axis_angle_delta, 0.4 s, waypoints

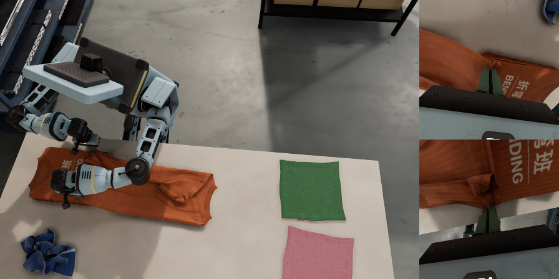R 335 -2 966, -1 -1 -100, 34 -94 0, 3. L 562 80 966, 0 -1 -100, 33 -94 1, 4. Base. Camera 695 854 2418, -40 -22 -89, -44 90 -3

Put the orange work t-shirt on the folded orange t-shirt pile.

right position: 0.0 0.0 0.0; gripper: 0.6
left position: 0.0 0.0 0.0; gripper: 0.0
base: 2.4 -6.5 0.0
